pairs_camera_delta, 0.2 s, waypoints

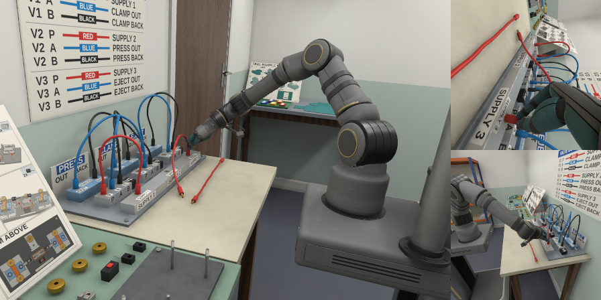R -115 -9 1086, -62 62 48, -51 14 -85, 0, tips 7 32 105, 15 43 106, 6 37 58. Base. Camera 402, 7 -95 -31

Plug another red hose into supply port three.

position x=+0 y=+8 z=+4 rotation rx=+0.1 ry=+0.3 rz=-0.6 thumb thumb_x=+6 thumb_y=+8 thumb_z=-3 index index_x=+1 index_y=-8 index_z=-3 middle middle_x=+0 middle_y=+0 middle_z=-1 | base forward=+1 left=+0 turn_left=+0.0
